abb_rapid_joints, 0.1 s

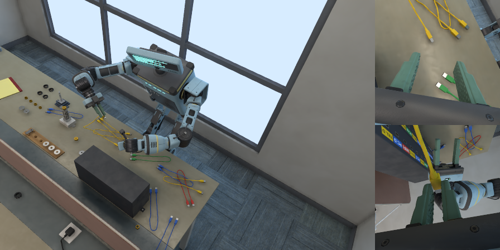R joints 108 39 -55 94 107 -73 -28, 563 -89 338, 12 77 -63, -99 15 0, 13. L joints 109 27 -78 71 123 -85 101, 550 69 180, -35 -60 -72, -87 50 0, 50. Torso joints 380. Base. Camera 1342 876 1568, -62 -31 -72, -56 82 12
T_ROB_R: MoveAbsJ [108.2,38.6,-55.1,93.6,107.2,-73.0,-28.2], vmax, fine, tool0;
T_ROB_R: g_MoveTo 12.6;
T_ROB_L: MoveAbsJ [109.1,27.2,-78.2,70.5,122.6,-84.5,101.5], vmax, fine, tool0;
T_ROB_L: g_MoveTo 49.8;
Set_torso [380.1];
Set_base [0.0,0.0,0.0];

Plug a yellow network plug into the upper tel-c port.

T_ROB_R: MoveAbsJ [113.9,37.8,-54.1,92.3,107.7,-74.0,-22.3], vmax, fine, tool0;
T_ROB_R: g_MoveTo 0.0;
T_ROB_L: MoveAbsJ [108.1,27.8,-78.5,72.2,122.1,-83.1,101.7], vmax, fine, tool0;
Set_torso [379.1];
Set_base [-0.1,-0.3,0.0];
